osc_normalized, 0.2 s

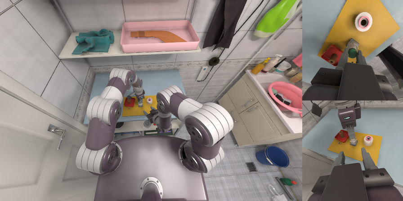R 389 11 964, 73 44 -52, 52 -86 -1, 54. L 514 84 910, -1 0 -100, -86 -51 1, 28. Base. Camera 11 -1 1715, 53 -1 -85, -2 -100 0

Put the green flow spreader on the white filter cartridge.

[0.000, 0.000, 0.000, 0.000, 0.000, 0.000, -0.14, 0.000, 0.001, -0.041, 0.000, 0.000, 0.000, 1.00, 0.000, 0.000, 0.000]
